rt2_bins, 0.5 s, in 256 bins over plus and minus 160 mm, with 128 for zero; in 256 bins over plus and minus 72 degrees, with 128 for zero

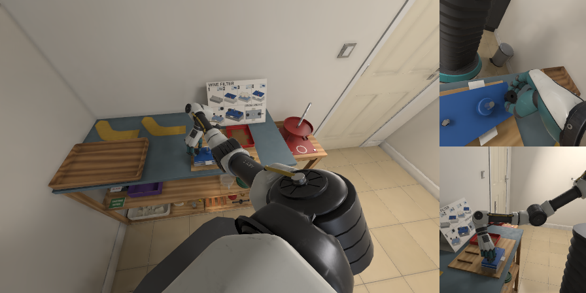R 519 -286 894, 0 0 -100, -19 98 0, 24, tips 16 28 124, 24 66 125, 6 67 125, -10 40 63, -21 39 56. Base. Head -41 50. Camera 52 -55 1539, 49 -42 -77, -65 -76 0

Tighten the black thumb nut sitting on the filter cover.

0 128 128 128 127 128 49 231 128 129 128 127 127 128 128 127 128 128 129 125 127 128 126 128 128 128 128 128
